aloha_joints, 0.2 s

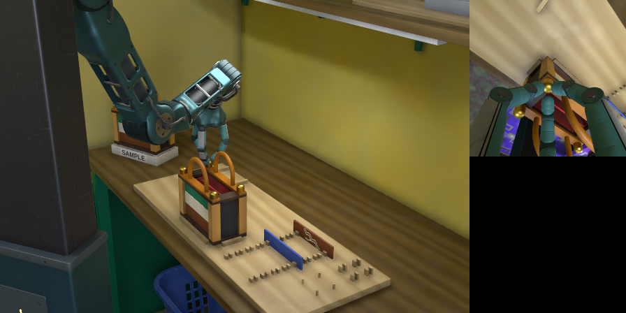R joints 15 20 86 39 -96 107, 506 -43 176, 0 0 -100, -41 -91 1, 13, tips 0 -15 152, 13 7 152, -13 7 153. Torso joints 823. Base. Camera -843 -684 813, 85 36 -39, 38 -92 -1
[0.259, 0.354, 1.494, 0.686, -1.683, 1.873, 0.09, 0.000, -0.015, 0.152, 0.013, 0.007, 0.152, -0.013, 0.007, 0.153, 0.823, 0.000, 0.000, 0.000]

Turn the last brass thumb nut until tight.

[0.260, 0.410, 1.389, 0.713, -1.816, 1.635, 0.08, 0.000, -0.014, 0.152, 0.012, 0.008, 0.152, -0.013, 0.008, 0.153, 0.823, 0.000, 0.000, 0.000]
